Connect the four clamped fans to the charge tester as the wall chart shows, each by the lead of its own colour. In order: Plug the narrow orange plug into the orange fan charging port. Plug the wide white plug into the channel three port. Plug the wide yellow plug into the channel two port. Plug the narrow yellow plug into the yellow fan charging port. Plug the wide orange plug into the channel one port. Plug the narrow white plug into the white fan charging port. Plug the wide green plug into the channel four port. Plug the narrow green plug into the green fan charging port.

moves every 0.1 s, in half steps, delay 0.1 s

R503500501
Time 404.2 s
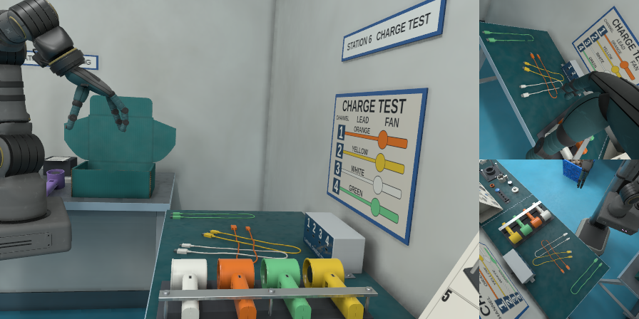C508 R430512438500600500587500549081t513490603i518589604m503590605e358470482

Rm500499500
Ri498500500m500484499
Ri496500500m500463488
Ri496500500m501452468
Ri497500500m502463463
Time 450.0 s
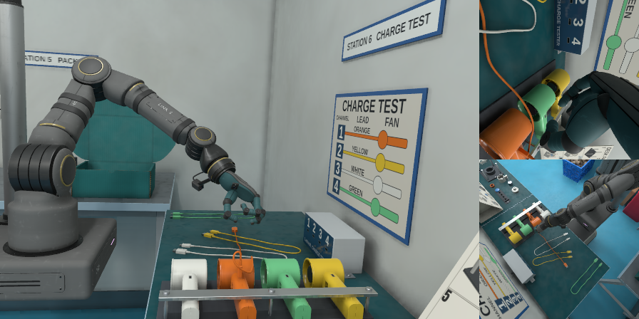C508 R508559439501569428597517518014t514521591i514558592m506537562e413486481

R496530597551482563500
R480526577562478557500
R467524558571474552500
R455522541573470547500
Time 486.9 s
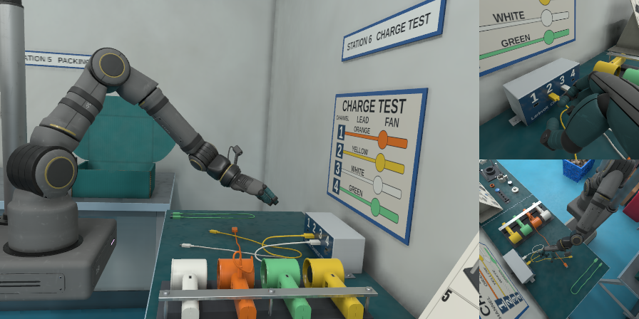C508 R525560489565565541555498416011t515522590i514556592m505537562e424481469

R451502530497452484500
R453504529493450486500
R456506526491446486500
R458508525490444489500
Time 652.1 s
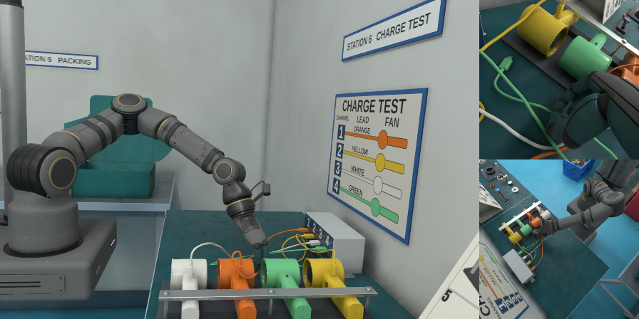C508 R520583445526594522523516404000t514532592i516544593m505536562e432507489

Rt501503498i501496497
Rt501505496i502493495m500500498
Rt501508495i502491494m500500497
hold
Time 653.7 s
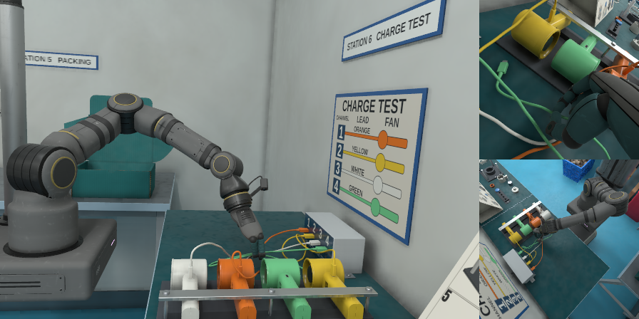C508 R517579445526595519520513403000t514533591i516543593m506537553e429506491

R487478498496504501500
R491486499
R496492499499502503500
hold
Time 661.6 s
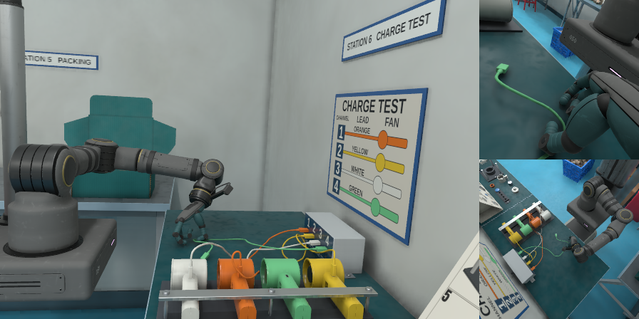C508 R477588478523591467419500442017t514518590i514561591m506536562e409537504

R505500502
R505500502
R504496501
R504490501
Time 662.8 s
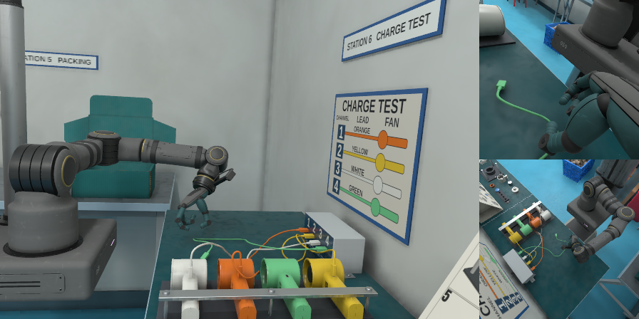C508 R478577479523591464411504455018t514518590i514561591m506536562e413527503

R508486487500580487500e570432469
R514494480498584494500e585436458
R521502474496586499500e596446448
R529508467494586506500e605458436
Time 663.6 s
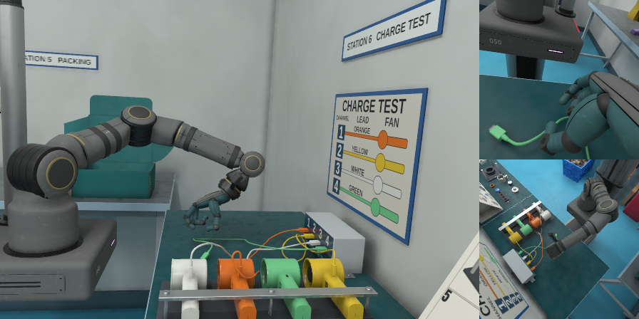C508 R484577470482586452410505543018t514518590i514561591m506536562e445514484

R544508444485570524500e600506374
R542508450486562522500e584506371
R534512457487550517500e566510384
R526520470491534511500e543520417
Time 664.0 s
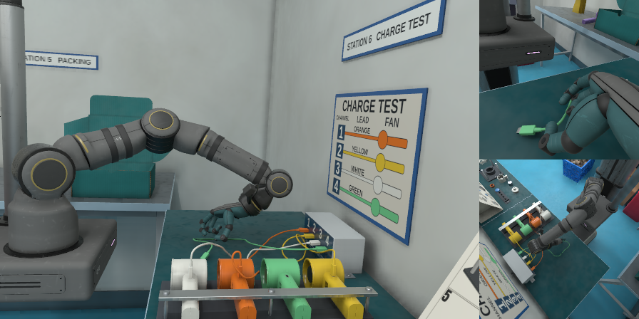C508 R490578462454577457432500573018t514518590i514561591m506536562e460516465

R515526482496520506500e523520452
R507524491
R501518496
R499510498
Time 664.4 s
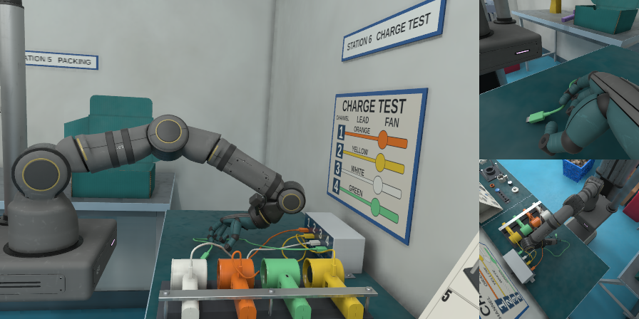C508 R492582460446574460441500581018t514518590i514561591m506536562e463519459

hold
hold
hold
R497498499503494497500t500502500i500498500
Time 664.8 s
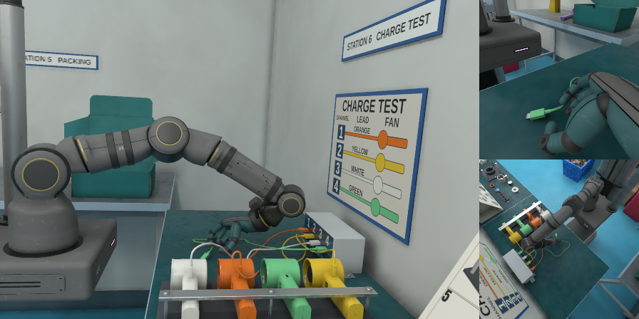C508 R492583460446574461441500581018t514518590i514561591m506536562e463519459

R495496498506490494500t500501500i500499500
R491494499512482487500t500503499i500497499m500500499
R489492498516476484500t500503500i500497500m499500500
R489492498519472483500t500501500i500498500
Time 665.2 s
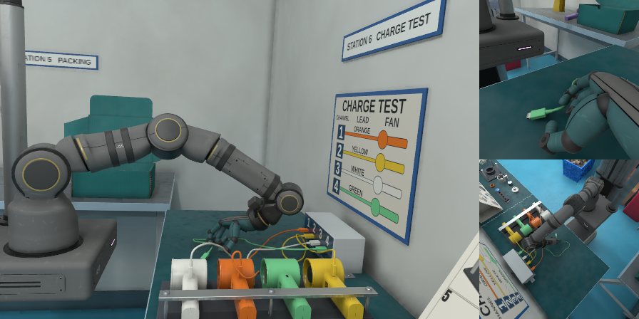C508 R491583459452578461436499577015t514520590i514559591m506536562e461515460

R486494496519470481500m500500501
R486498496519470481500i500499500
R486500496519470481500t500503499i500497499m500500499
R489502498516474484500t501500500i500499500m500501500
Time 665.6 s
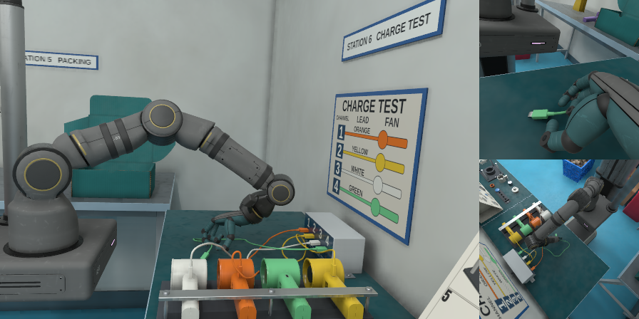C508 R490582459467587463424499565013t514521590i514557591m505536562e457507462

R491502499512478487500t500502500i500498500m500500499
R495500498508486493500t500500501i500501501m500500501
R497500499
hold
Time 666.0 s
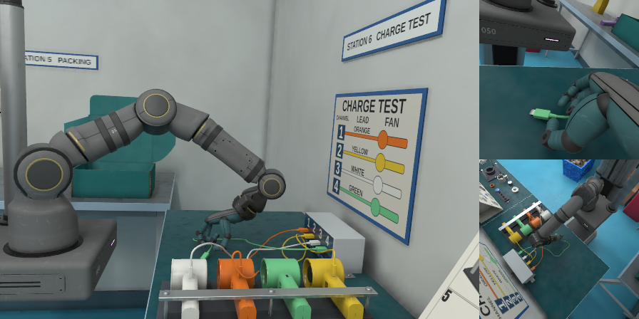C508 R489583459477591466417500556011t514522590i514556591m505536562e455504463

hold
hold
R499502496501500497500
R497506492505498496500
R495510491509496495500
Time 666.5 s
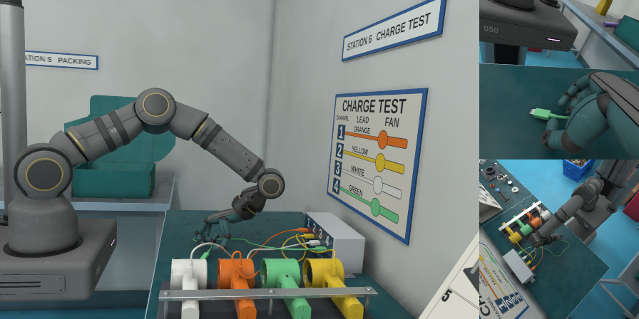C508 R489583459478591466417500556012t514522591i515557592m505536562e454503463

R492514490509494495500
R492514490509494495500
R495512493
R498510494503498497500
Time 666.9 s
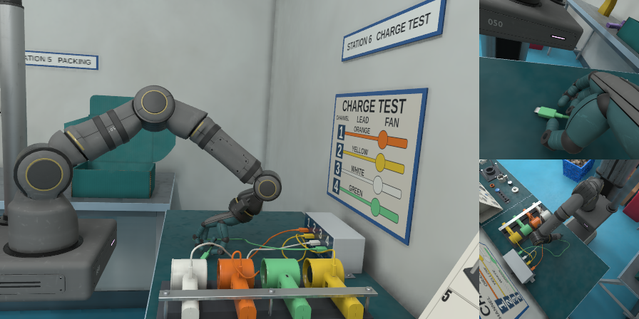C508 R488586457481594470415500553012t514522591i515557592m505536562e454502462

hold
hold
hold
hold
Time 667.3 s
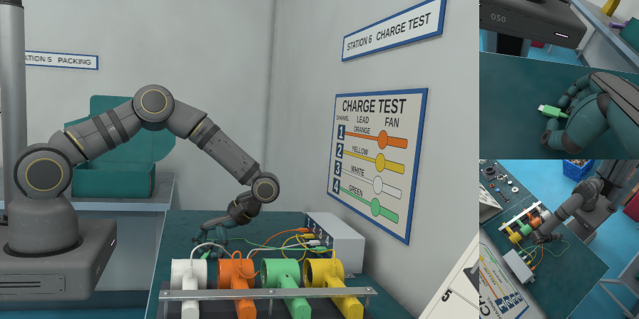C508 R487587457482594471415500553012t514522591i515557592m505536562e454502462

R500500500t500505500i500495500
hold
Ri501495500
Ri501495500
Ri501495500
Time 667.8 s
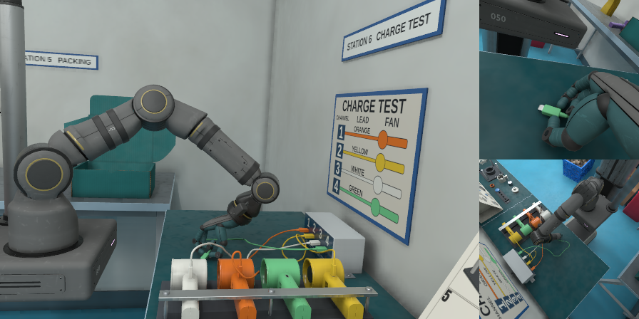C508 R487587457482594471415500553005t514527591i515552592m505536562e454502462

Rt500501500i500495500
Rt501498499i500499499
Rt500501498i500498498m500500499
Rt501504498i501496497m500500497
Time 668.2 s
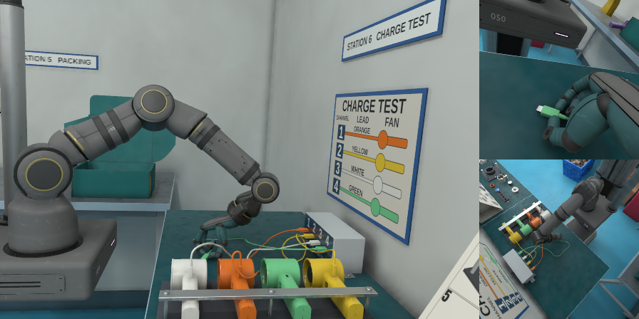C508 R487587457482594471415500553004t514526591i515549592m505536562e454502462

Rt501505498i501495497
Rt501506498i501494498m500500497
Rm500500497
hold
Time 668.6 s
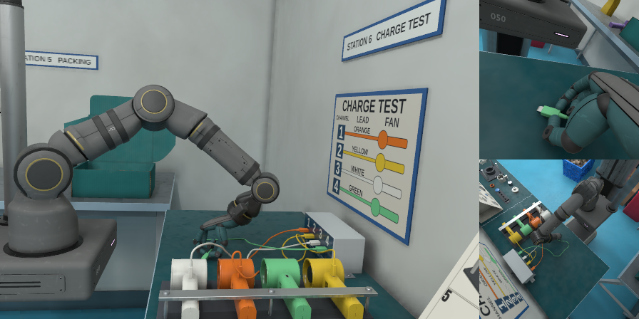C508 R487587457482594471415500553002t515527590i516548591m505536559e454502462

Rt500506498i501494497m500500497
R499498498
R499496498
R499492498m500500498
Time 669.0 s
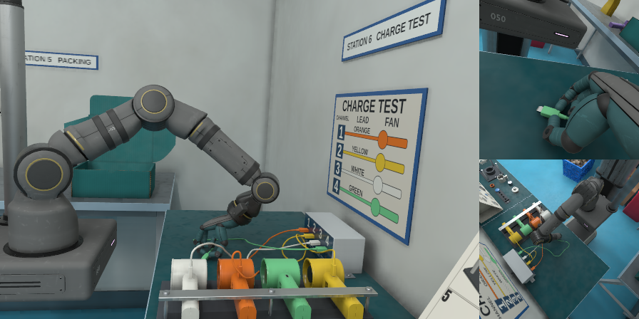C508 R487587457482594471415500553002t515527590i515547592m505536556e454502462

R499486498
R500482500
R500476500m500501498
R500476500
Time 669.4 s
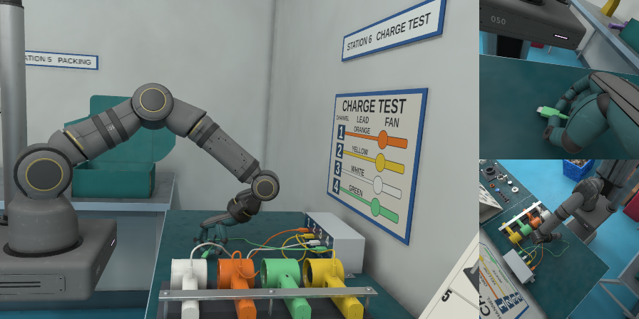C508 R487585457482594471415500553002t515527590i515547592m505536554e453500462

R501476497
R501482497
hold
R500494500
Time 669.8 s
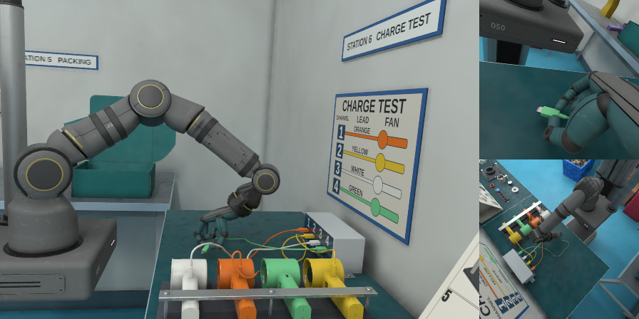C508 R487581457482594471415500553003t515527590i515547592m505537553e452499462

hold
hold
hold
R501486497t501508496i501492496
R503470497502502499500
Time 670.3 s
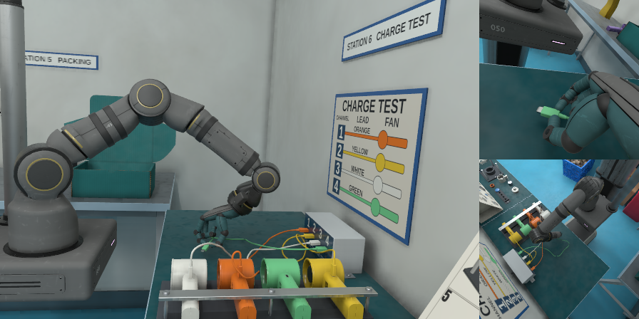C508 R487581457482594471415500553003t515527590i515547592m505537553e452499462

R513448489508508493500t501509496i502491495
R528432478518516483500
R548428460530528471500
R566434445539538461500
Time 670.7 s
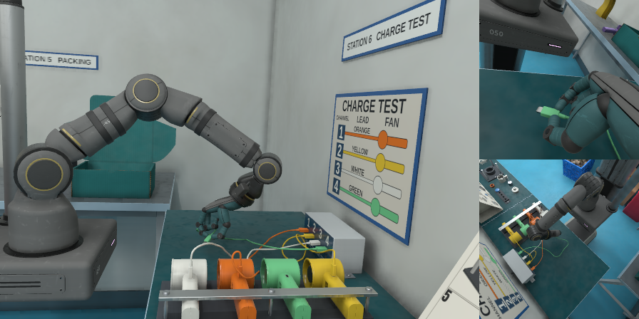C508 R490573456486596477418502557003t515527590i516547592m505537553e450493457

R576444431545544453500
R581452421547548448500
R582460412548550443500
R579466405545552442500
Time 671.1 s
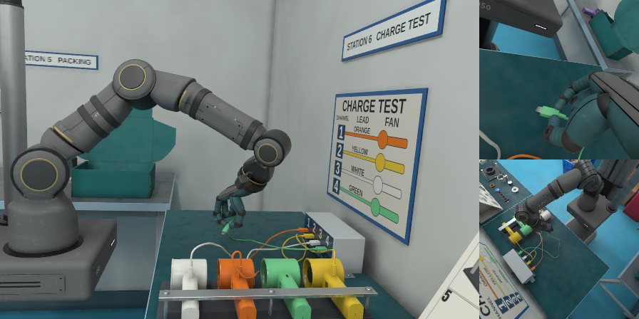C508 R503564446509600503435504576003t515527590i517547592m505537553e448488445

R578472397542554439500
R575478392540554439500
R573484386535554437500
R568492385530554441500
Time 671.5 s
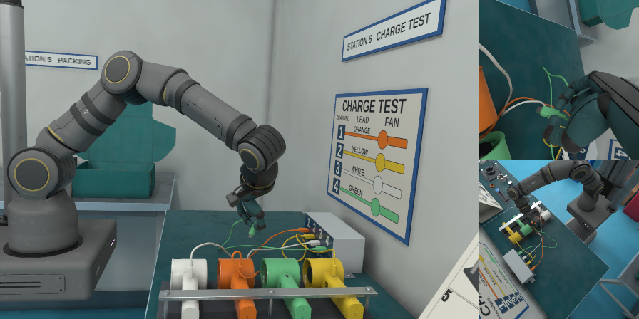C508 R515560433539590518458501591003t515527590i517547592m505537553e447487437

R559504395522548448500
R548520411515540459500
R531534438510526473500
R517542462506514485500
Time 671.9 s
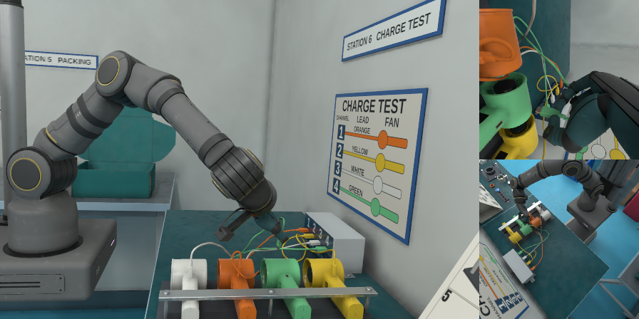C508 R527559414570570514485495599003t515527590i517547592m505537553e449490426

R507538483502506493500
R502528493
R501516497
hold
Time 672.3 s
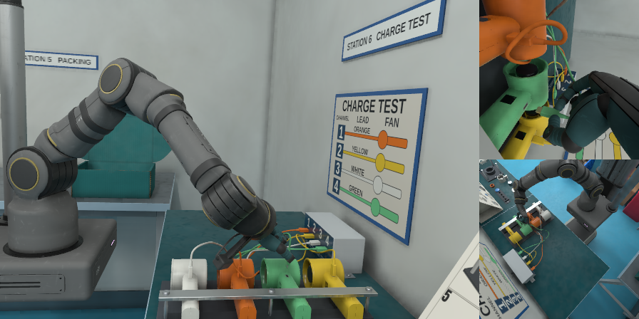C508 R529565411573567512489494599003t515527590i517547592m505537553e451493425

hold
hold
Rt502509496
hold
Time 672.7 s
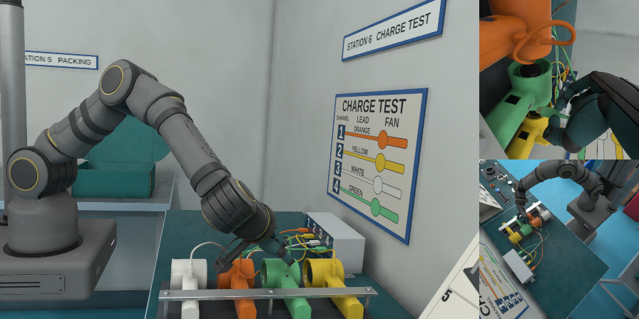C508 R529566411574567512489494599003t515527590i517547592m505537553e451493424

hold
R501502502t502511495i501490494
R501506502t502513494i501488493
R501510502
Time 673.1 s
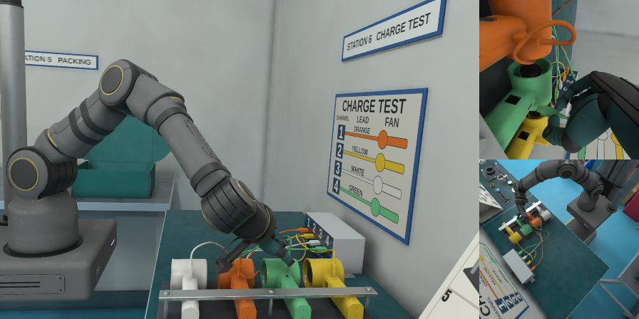C508 R529566411574567512489494599003t515527590i516547592m505537553e451493424

R501512502
R501510502
R501508502
R500508500
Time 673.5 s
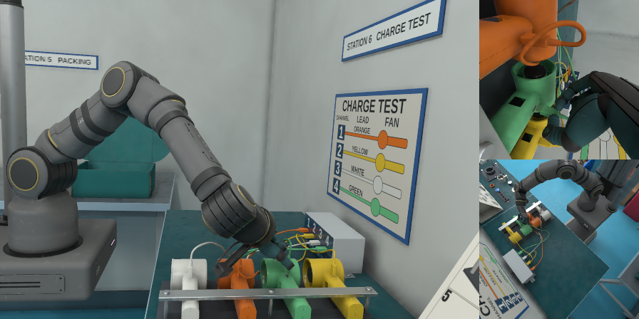C508 R529568411574567512489494599002t516527591i517547592m505537553e452494424

R500508500
R500508500
hold
R500506500
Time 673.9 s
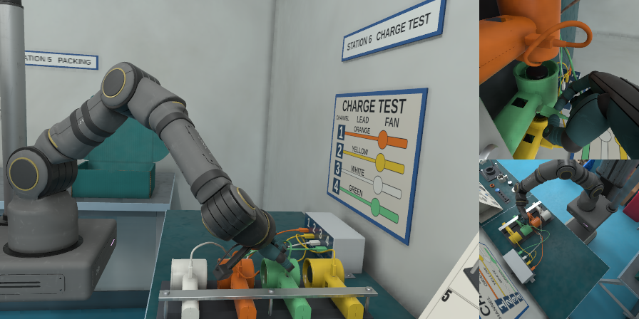C508 R529568411574566512489494599002t515527591i517547592m505537553e452494424

hold
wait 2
R500504500t503517490i502484488
R500500500t504518490i503483488
R502498499
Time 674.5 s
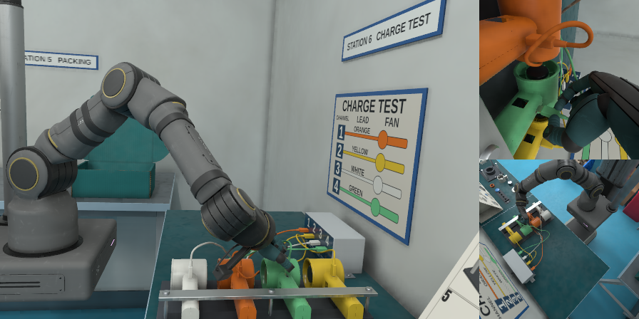C508 R529569411574567512489494599002t515527590i516547592m505537553e452494424

hold
R504496501
R504496499t502519489
hold
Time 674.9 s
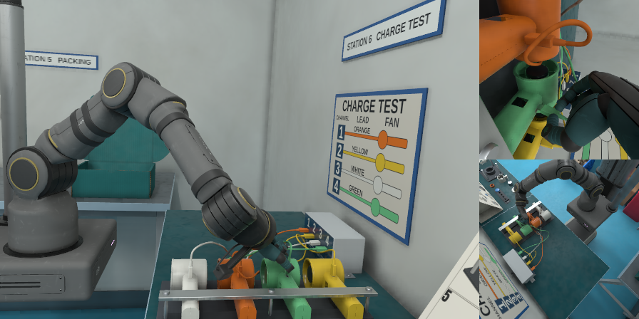C508 R529568411573567512489494599002t517527591i515547592m505537553e452494424

R502498499
hold
Rt501520488i504482487
hold
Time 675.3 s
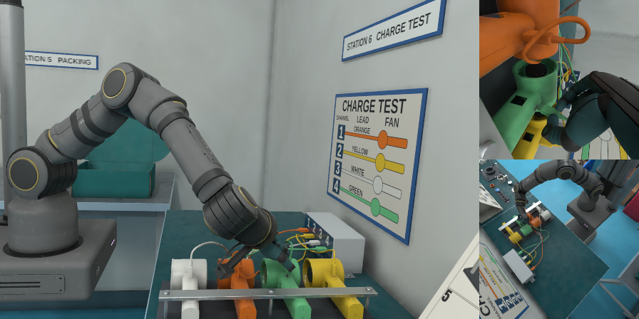C508 R530568411574567512489494599002t516527591i515547592m505537553e452494424

hold
R500500500499498498500
R500500500496494495500
R500500500495490493500
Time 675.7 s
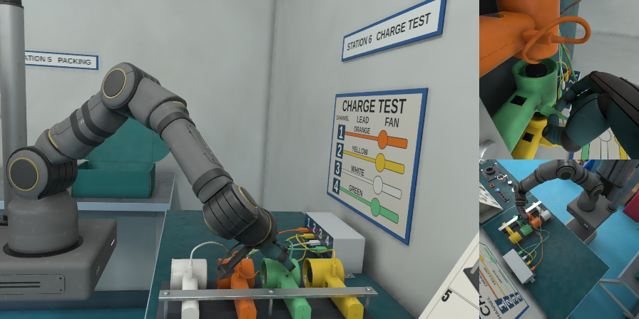C508 R530568411574566513488494599002t516527591i516547592m505537553e452494424

R500500500495488491500
R500500500494486489500
R498500501492486490500
R497500499493488492500
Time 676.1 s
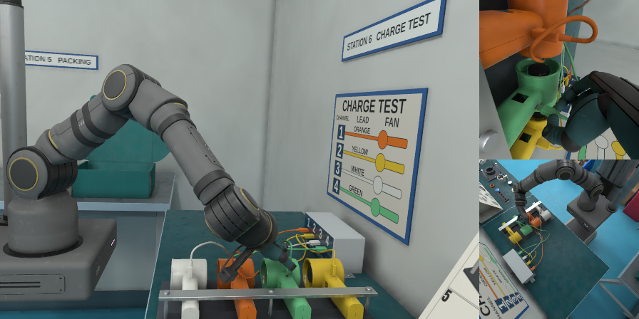C508 R530568411576562516480499598002t516527591i516547592m505537553e452495423

R499498498495490493500
R499500498496494495500
hold
R500500500
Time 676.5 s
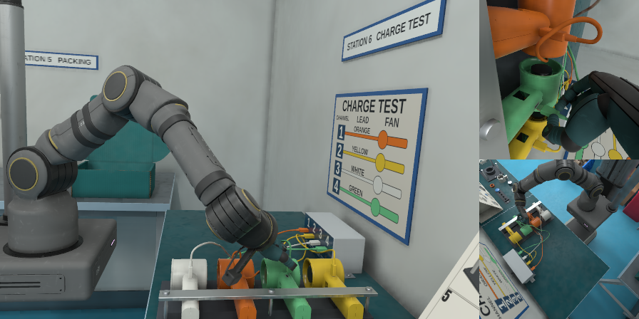C508 R530568411578560518476502597002t516527591i516547592m505537553e453496423

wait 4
R499500503
hold
R501502502
R500504500
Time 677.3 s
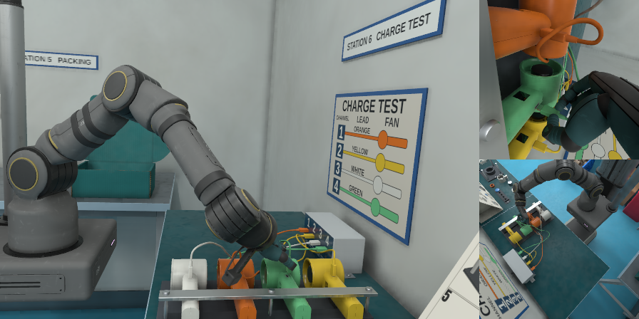C508 R529568412578560518476502597002t516527591i516547592m505537553e453495423

hold
R500504500
R500506500
hold
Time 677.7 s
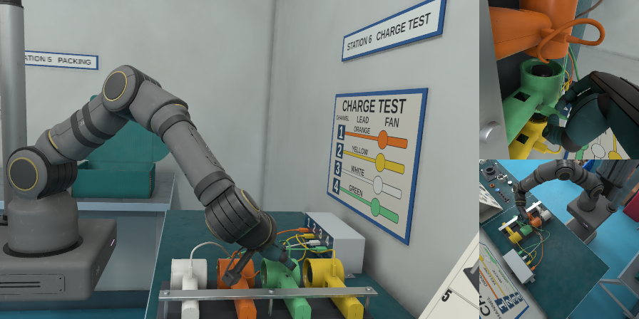C508 R529568412578560518476502597002t516527591i516547592m505537553e453496423

hold
R500504500
R502500499
R499498498
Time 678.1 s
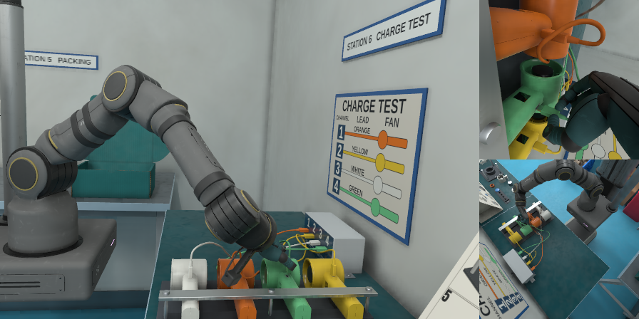C508 R529568412578560518476502597002t516527591i516547592m505537553e453496423

R499496498
R497496497
R497498497
hold
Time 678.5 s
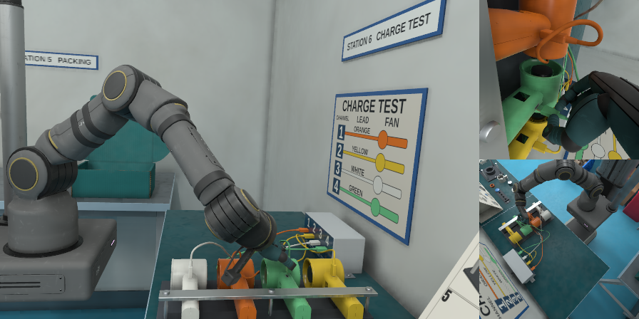C508 R529568411578560518476502597002t516527591i516547592m505537553e452495423

R499504498
R499506498
R500508500
R500508500
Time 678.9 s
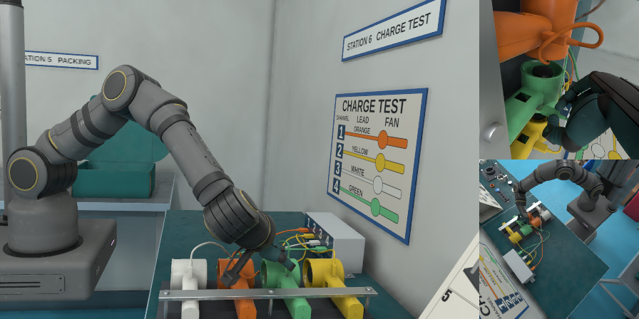C508 R529568411578560518476502597002t516527591i516547592m505537553e453496423

hold
R502508499
hold
hold
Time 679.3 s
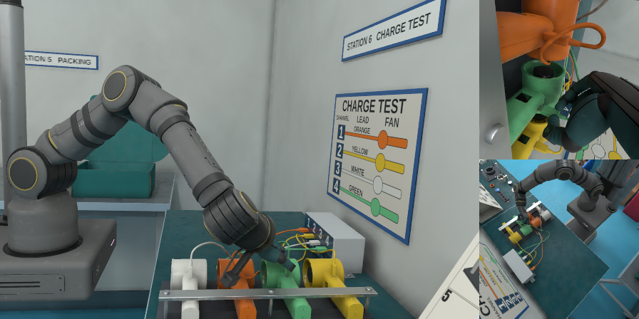C508 R529569411578560518476502597002t515527591i516547592m505537553e453496423

hold
R500508500500506500500t503522486i505480484
R500510500500514500500
R497510499500516500500t503523485i505479484
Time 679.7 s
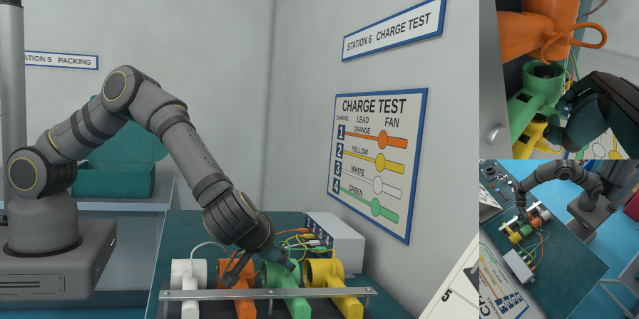C508 R529569411578560517478502597002t515527591i515547592m505537553e453496423

R497510499501514502500
R497510499501500502500
R500510500501488502500
R504510499500480500500
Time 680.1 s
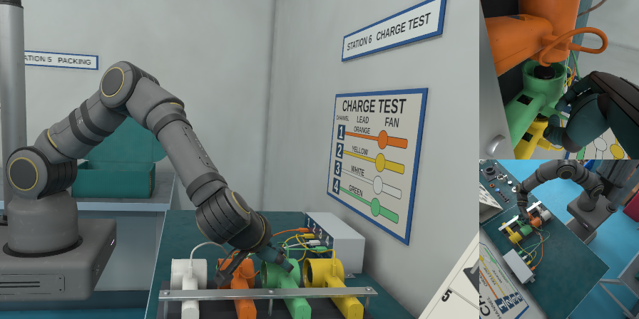C508 R529569411579560514481502598002t515528591i515547592m505537553e452494424

R506512500500478500500
R506512500500488500500
R504512501501500502500
R501512502501514502500
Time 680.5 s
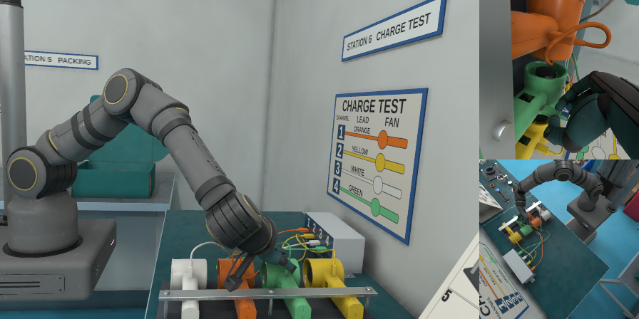C508 R529569411578560520474502596002t514528591i515547593m505537553e454497422

R498512501501522502500
R496514499500520500500
hold
R497512497498500501500
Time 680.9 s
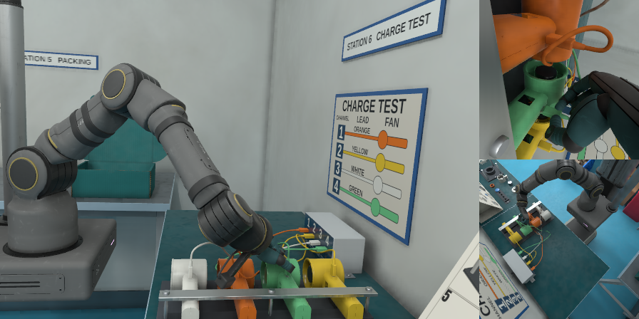C508 R529570411579560512483502599001t513529590i515548593m505537553e452494424

R501512497499488503500
R503512497499480503500t507521487i506478482
R505510496501478502500
R503510497500492500500
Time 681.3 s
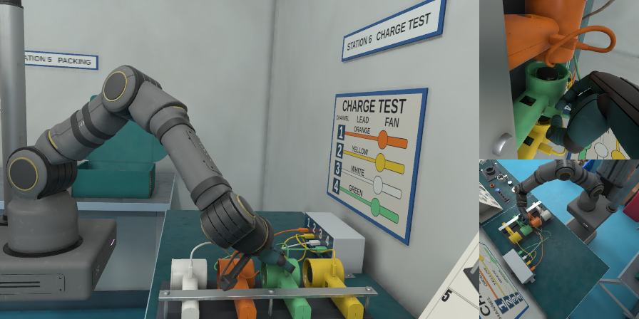C508 R529570411578560517477502597001t512529590i515548593m505537553e453496423

R501510497500506500500
hold
R499508498
R499508498501504502500
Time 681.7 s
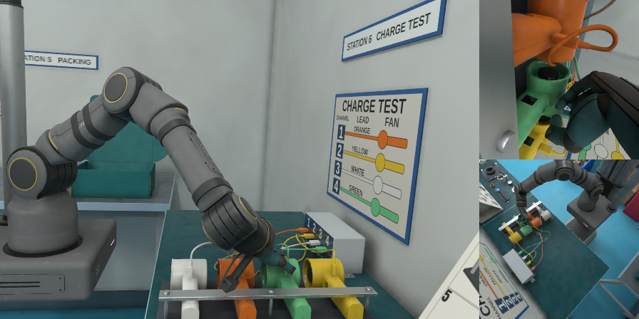C508 R529571411578560517478502597001t513529590i515548593m505537553e453496423

hold
hold
hold
R501506497t504511495i503487492
Rt501500500i500499500
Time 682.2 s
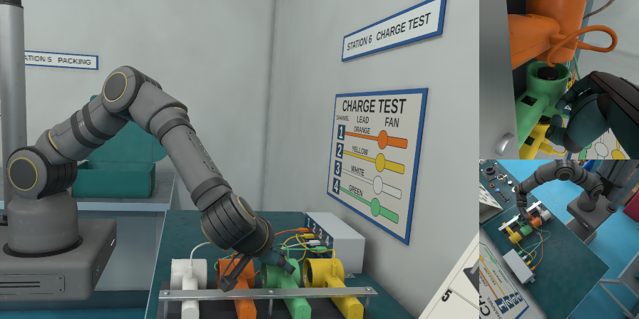C508 R529571411578560516479502598001t513529590i515548593m505537553e453496423

R501502497t500499500i500501500
R499500498t500498500i500502500
R495492498t500498500i500502500
R487486498t500497500i500502500
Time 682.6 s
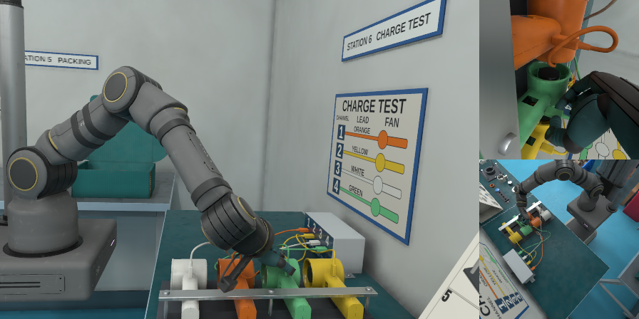C508 R529571411578561516479502598004t513527590i515550594m505537553e453496423

R477476495t500492501i499510498m500499504
R466468495t500488501i498514497m500499506
R454454490m500499506
R445438489t500495500m500500505
